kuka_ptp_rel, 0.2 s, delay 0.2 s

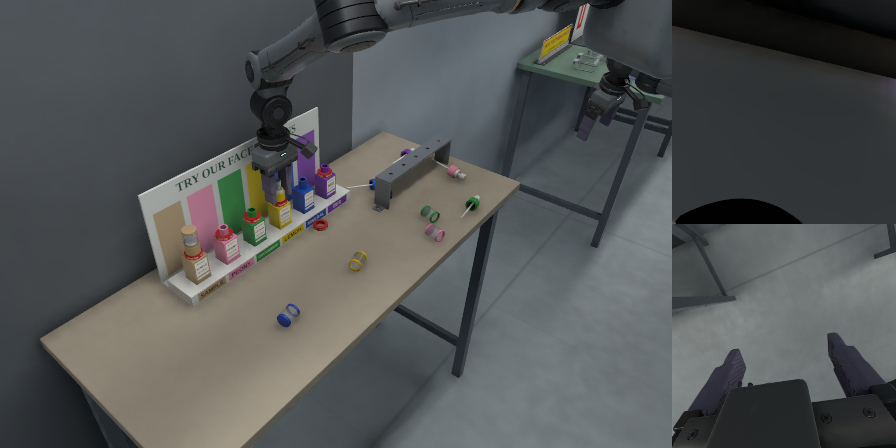R joints -29 10 -7 129 -5 -89 1, 299 -237 933, 19 -6 -98, 25 -96 11, 94. L joints 54 81 -87 74 -57 4 112, 337 647 932, 0 0 -100, 48 -88 0, 37. Torso joints 579. Base. Camera -647 919 1611, 73 -31 -60, -39 -92 0

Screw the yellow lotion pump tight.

L: PTP_REL {A1 -0.02, A2 0.04, A3 0.15, A4 0.13, A5 -0.14, A6 -0.07, A7 1.31}
L: GRIP(16.8)
